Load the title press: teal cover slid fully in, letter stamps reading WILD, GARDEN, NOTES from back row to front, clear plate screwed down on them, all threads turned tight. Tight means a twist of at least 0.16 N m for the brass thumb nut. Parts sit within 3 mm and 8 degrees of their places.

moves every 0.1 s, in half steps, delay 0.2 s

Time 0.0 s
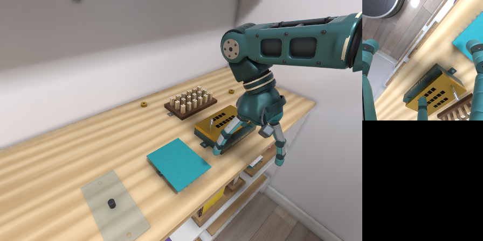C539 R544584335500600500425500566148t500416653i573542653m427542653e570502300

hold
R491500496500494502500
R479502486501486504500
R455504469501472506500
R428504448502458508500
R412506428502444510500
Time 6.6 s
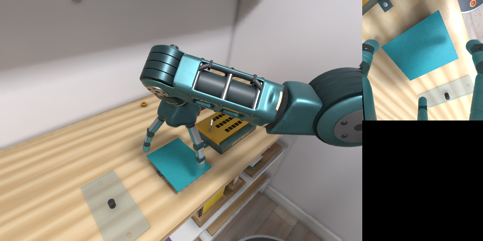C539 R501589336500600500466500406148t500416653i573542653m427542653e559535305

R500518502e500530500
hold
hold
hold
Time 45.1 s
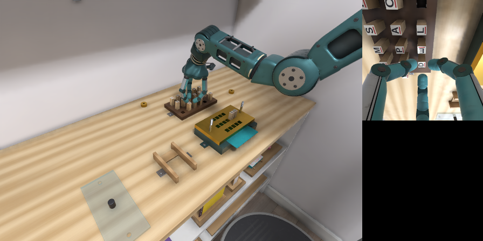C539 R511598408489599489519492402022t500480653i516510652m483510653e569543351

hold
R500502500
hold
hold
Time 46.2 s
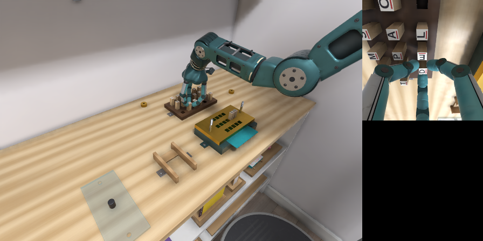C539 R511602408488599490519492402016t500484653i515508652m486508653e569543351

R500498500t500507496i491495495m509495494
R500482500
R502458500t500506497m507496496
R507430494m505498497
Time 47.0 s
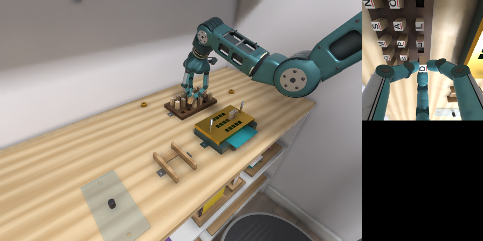C539 R512589407488599490519493402009t500486652i514508652m492505650e569543350

R603494424i492494495m501500499
R606500421i492494495m501500499
R598502429i492493495
R573502446i493493496m501500500
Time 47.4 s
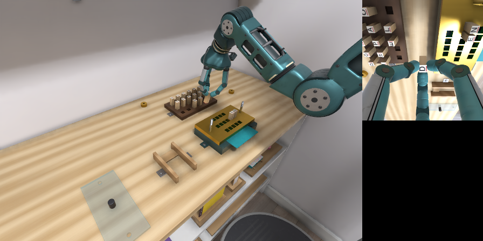C539 R529582394488599491519493402010t500486652i514508652m491505651e582551340

R546502466t501506497i493493496m501501500
R521502485t501506497i493493496m500501500
Rt501504498i495494497m498502501
Ri495494497m499502501
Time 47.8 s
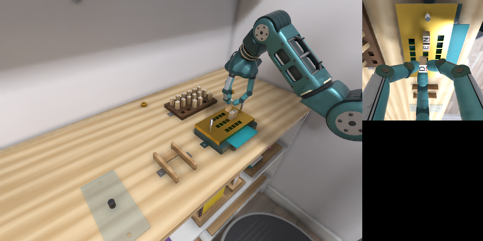C539 R545582383488599491519493402010t500486652i514508652m491505651e594555328

Rt500503499i496496498m501499500
R500500498i496496498
R495504495508500490500i496496498
R492506491516502480500i496496497
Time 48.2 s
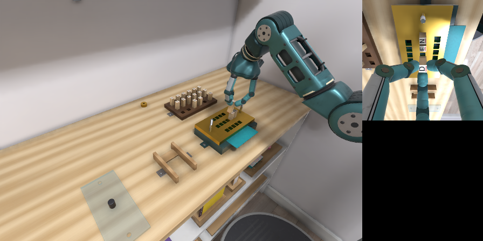C539 R545583382488599490519492402011t500485652i514508652m490506651e594555327

R488506490521502475500
R488510492522500477500
R493526495513500485500i496496498m499501500
R500542498505500495500t500505498i495496498m500500499
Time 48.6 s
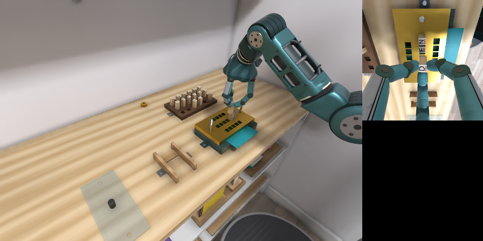C539 R544584381500600499517500402011t500485653i514508652m491505651e593555326

R502538500i494495498m502499499
R500526500t500504498i496496498m501500500
R500518500i496496498
R500516500i496496497m499501500
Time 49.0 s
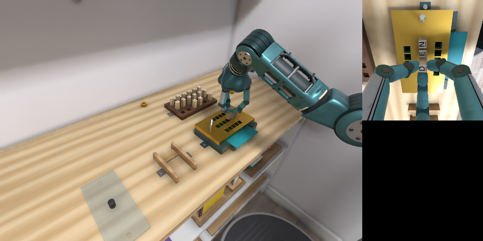C539 R544590381506600506518504402010t500485653i514508652m491505650e594555324

Rt500505498i494495497m501499499
R500502500i494495497
Rt500504498i496496498m501500500
R500500500i496496498m499501501
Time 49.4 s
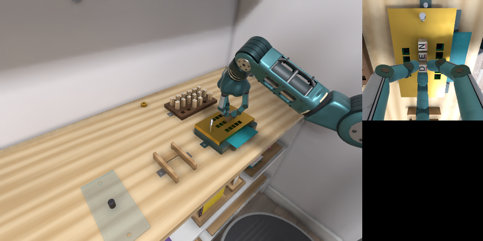C539 R544593381506600506518505402011t500485652i514508652m491505650e595556324

Rt500503499i497497499
R500504500t500501500i499499500m500500499
R500506500t500499500i500500499m500500499
R500508500t500499500i501500500m499500500
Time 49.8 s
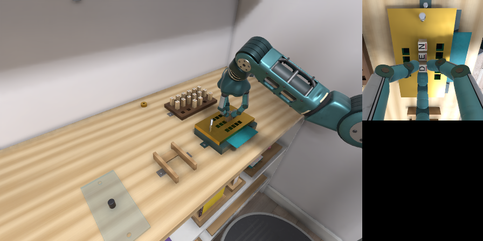C539 R544593381506600506518505402011t500485652i514508652m491505651e595556324

R500508500t500498499i501501499m498501500
R500504500t500498500i502501500m497502501
R500494500t500497500i503501500m497502500
R500478500i502501500m497502500
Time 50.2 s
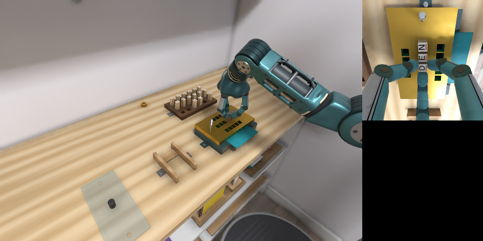C539 R544595381506600506518504402013t500484653i515509653m491505650e596556324

R498466502500502500500i501500500m496502501
R496468511500510502500m496502502
R493478526499520504500
R488494550500540508500m498501501
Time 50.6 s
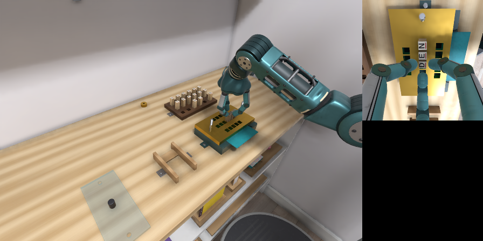C539 R544591381506600506517505402020t500481653i517510652m487508651e595555324

R482506571500558512500
R479512584501570514500m499501500
R476514593501576516500
R475514595502580518500
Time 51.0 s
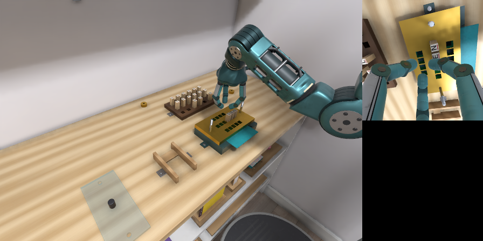C539 R541589390501600505490505401022t500481653i517510652m484509652e587554331

R475512595502582518500
R477512595501580516500
R475512595503580516500
R476512591503576516500
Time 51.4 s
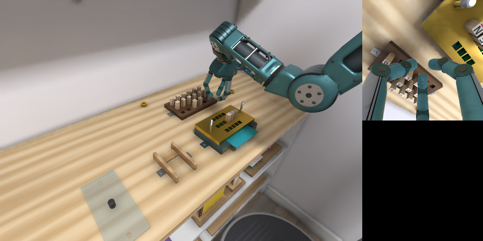C539 R536592410492599507438500421022t500481653i517510652m483510652e575547346

R478512582501570516500
R484510561500554512500
R490510541502536508500
R495520517501518504500
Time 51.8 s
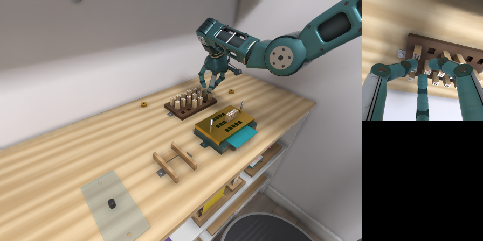C539 R531595429486598514407492465022t500481653i517510652m483510652e565534364

R499530504
R502530498
R500522500
R500514500
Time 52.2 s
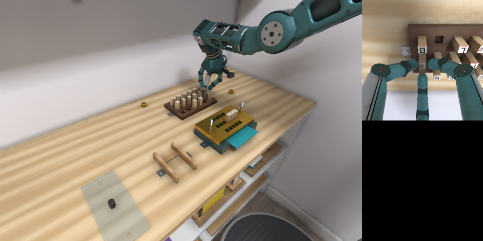C539 R530598434485598516402488481022t500481653i517510652m483510652e561525371

hold
hold
hold
Rt500505500i496498500m504498500
